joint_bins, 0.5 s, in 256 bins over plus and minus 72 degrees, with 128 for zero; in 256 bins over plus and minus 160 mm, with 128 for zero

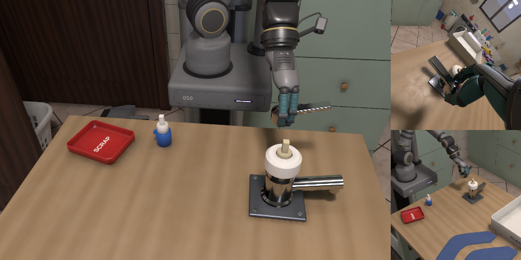R joints 69 -23 86 114 22 32 7, 459 185 134, 0 4 -100, 100 5 1, 32, tips 12 18 104, 18 61 105, 4 63 105. Torso joints 458. Camera 985 105 516, -76 -12 -63, -14 99 -3

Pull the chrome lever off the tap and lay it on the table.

144 136 157 152 133 93 124 53 128 124 130 128 130 129 128 130 128 128
